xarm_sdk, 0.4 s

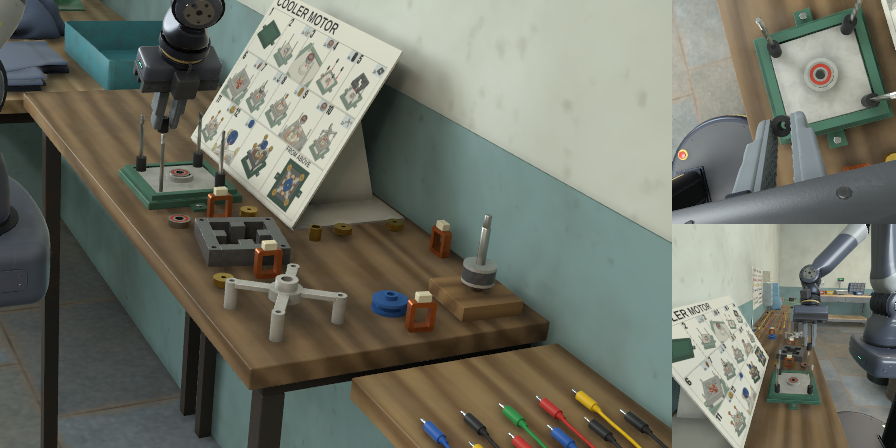R 393 190 953, -1 44 -90, 100 2 0, 14. Camera -128 -1303 1442, 45 81 -37, 89 -44 10
arm.set_servo_cartesian([393.4, 190.3, 953.2, 180.0, -25.9, 91.0])
arm.set_gripper_position(108)

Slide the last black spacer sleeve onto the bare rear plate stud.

arm.set_servo_cartesian([394.3, 190.3, 940.2, 179.9, -25.9, 91.0])
arm.set_gripper_position(0)
